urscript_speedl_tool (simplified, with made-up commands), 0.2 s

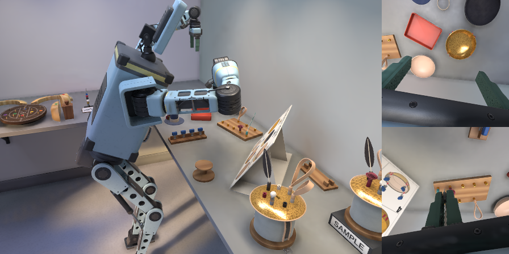R 181 535 1383, 17 97 16, -65 -1 76, 6. L 26 352 1872, 0 100 0, -26 0 97, 110. Base. Camera 774, 0 44 90, 100 -1 0

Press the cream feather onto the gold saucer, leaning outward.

right: speedl(in_tool([0.116, -0.202, -0.071, 0.11, -0.04, 0.55]), a=5)
right: rq_move(255)
left: speedl(in_tool([0.000, 0.000, 0.000, 0.00, 0.00, 0.00]), a=5)
left: rq_move(0)
set_base([0.000, 0.000, 0.00])
